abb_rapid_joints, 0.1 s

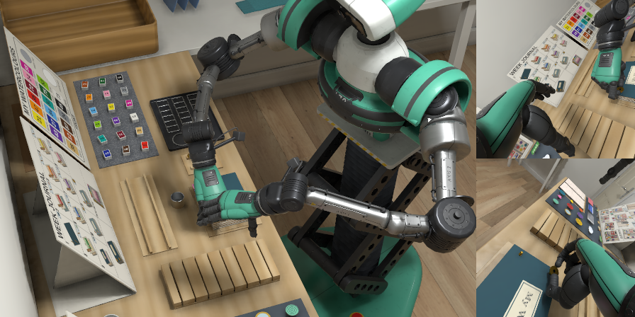R joints 46 43 -52 106 71 -61 -26, 461 -60 47, 2 4 -100, 32 95 4, 5, tips 18 32 106, 18 61 107, 6 44 65, -10 42 58, -21 41 52. L joints 70 52 -58 105 84 -54 -9, 539 90 206, 12 -19 -98, -56 80 -22, 96, tips 15 12 123, 21 -106 124, 4 -106 125, -13 -107 122, -28 -104 102. Torso joints 244. Base. Camera 1242 1022 1553, -44 -56 -70, -79 61 1
T_ROB_R: MoveAbsJ [45.9,42.8,-52.3,106.3,71.5,-60.8,-25.8], vmax, fine, tool0;
T_ROB_R: g_MoveTo 5.5;
T_ROB_R: Set_thumb [17.7,32.2,106.5];
T_ROB_R: Set_index [18.5,61.2,107.4];
T_ROB_R: Set_middle [6.2,44.3,64.6];
T_ROB_R: Set_ring [-10.4,41.8,57.7];
T_ROB_R: Set_little [-21.4,41.1,52.4];
T_ROB_L: MoveAbsJ [69.9,51.7,-58.1,105.5,83.8,-54.2,-8.7], vmax, fine, tool0;
T_ROB_L: g_MoveTo 96.0;
T_ROB_L: Set_thumb [15.1,12.0,123.1];
T_ROB_L: Set_index [21.1,-105.7,124.2];
T_ROB_L: Set_middle [4.0,-106.2,125.3];
T_ROB_L: Set_ring [-12.5,-106.9,121.5];
T_ROB_L: Set_little [-28.1,-104.4,102.2];
Set_torso [243.6];
Set_base [0.0,0.0,0.0];

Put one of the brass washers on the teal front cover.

T_ROB_R: MoveAbsJ [45.7,42.8,-52.3,106.2,71.4,-60.6,-25.9], vmax, fine, tool0;
T_ROB_R: g_MoveTo 0.0;
T_ROB_R: Set_thumb [18.0,35.5,104.7];
T_ROB_R: Set_index [19.0,58.0,105.8];
T_ROB_R: Set_ring [-10.2,41.7,57.5];
T_ROB_R: Set_little [-20.9,41.1,52.5];
Set_base [0.1,0.0,0.0];
